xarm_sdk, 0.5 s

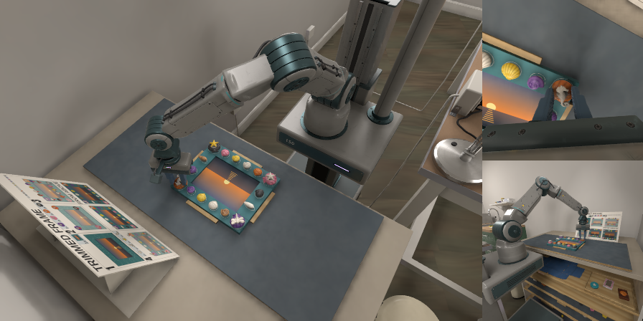R 544 -251 57, 1 -1 -100, 48 -88 1, 27. Base. Camera 817 228 864, -45 -37 -82, -59 81 -4
arm.set_servo_cartesian([543.6, -251.2, 57.2, 179.4, -0.3, 28.8])
arm.set_gripper_position(212)
base.move(0.0, 0.0, 0.0)

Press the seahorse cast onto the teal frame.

arm.set_servo_cartesian([543.2, -251.1, 74.9, 179.6, -0.2, 28.8])
base.move(0.0, 0.1, 0.0)
